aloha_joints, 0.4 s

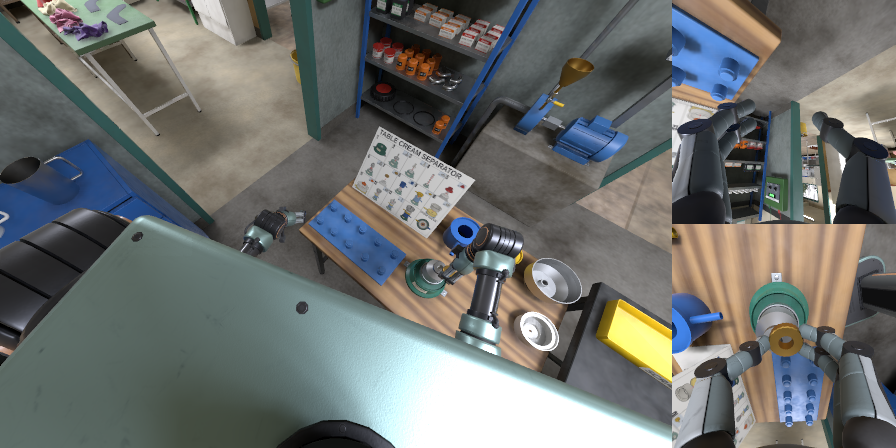R joints 2 2 100 3 -103 -159, 424 -244 197, -2 1 -100, -94 35 2, 29, tips 0 -23 144, 12 24 146, -12 23 146. L joints -18 14 98 -1 -45 -66, 449 346 136, 58 16 -80, -26 97 0, 63, tips 0 41 146, 12 -39 147, -12 -39 147. Torso joints 922. Base. Camera 111 24 903, 42 17 -89, 37 -93 0
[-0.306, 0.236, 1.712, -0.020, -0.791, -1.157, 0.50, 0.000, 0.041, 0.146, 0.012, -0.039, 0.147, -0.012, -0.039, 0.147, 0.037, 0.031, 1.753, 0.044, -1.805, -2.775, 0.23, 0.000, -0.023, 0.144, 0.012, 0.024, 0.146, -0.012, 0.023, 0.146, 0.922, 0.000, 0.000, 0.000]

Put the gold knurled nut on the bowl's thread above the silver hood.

[-0.308, 0.238, 1.714, -0.019, -0.790, -1.156, 0.50, 0.000, 0.041, 0.146, 0.012, -0.040, 0.147, -0.012, -0.040, 0.147, 0.092, -0.019, 1.658, -0.010, -1.768, -2.892, 0.11, 0.000, -0.006, 0.138, 0.012, 0.009, 0.142, -0.012, 0.010, 0.143, 0.922, 0.000, 0.000, 0.000]
